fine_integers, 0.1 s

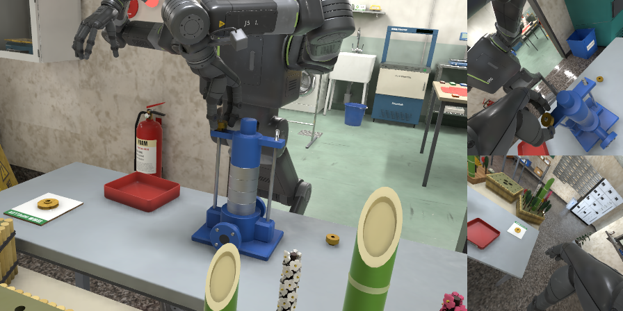R 292 -339 323, 0 0 -100, 100 0 0, 96, tips 15 -12 123, 21 106 124, 4 106 125, -13 107 122, -28 104 102. L 470 189 252, 0 0 -100, 100 -8 0, 31, tips 15 -24 124, 24 -69 126, 6 -70 126, -10 -40 66, -21 -39 59. Base. Camera 1181 615 455, -83 -46 -31, -50 86 7
29209,-33925,32286,-22201,-22228,9,9600,1494,-1205,12306,2111,10565,12424,395,10632,12532,-1255,10668,12163,-2815,10435,10223,47047,18920,25204,-23080,-21293,84,3057,1479,-2418,12438,2386,-6944,12566,597,-7006,12550,-1015,-4028,6586,-2147,-3868,5947,0,0,0

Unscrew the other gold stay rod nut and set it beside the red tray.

29207,-34002,32274,-22203,-22215,-6,9600,1492,-1200,12307,2112,10562,12425,393,10631,12533,-1256,10666,12164,-2816,10434,10224,47045,18833,25221,-23060,-21311,54,2123,1479,-2918,12438,2386,-6344,12566,597,-6506,12550,-1023,-4031,6534,-2125,-3882,5912,9,-1,-3
